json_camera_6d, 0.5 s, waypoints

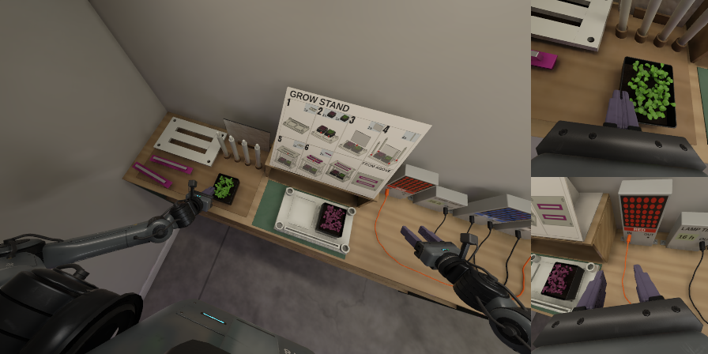R 497 182 624, 0 -40 92, 100 0 0, 50. L -242 61 829, 21 -34 92, 95 29 -11, 2. Base. Head 20 69. Camera 853, 0 -36 -93
{"right": {"position": [0.497, 0.182, 0.624], "rotation": [0.001, -0.916, -0.402, 1.000, 0.000, 0.000], "gripper": 0.050}, "left": {"position": [-0.242, 0.061, 0.829], "rotation": [0.225, -0.896, -0.384, 0.951, 0.287, -0.112], "gripper": 0.002}, "base": [0.000, 0.000, 0.000], "head": [0.350, 1.199]}

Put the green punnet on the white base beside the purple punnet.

{"right": {"position": [0.497, 0.182, 0.625], "rotation": [0.001, -0.916, -0.402, 1.000, 0.001, 0.000], "gripper": 0.050}, "left": {"position": [-0.217, 0.056, 0.804], "rotation": [0.224, -0.896, -0.383, 0.951, 0.286, -0.113], "gripper": 0.003}, "base": [0.000, 0.000, 0.000], "head": [0.350, 1.199]}
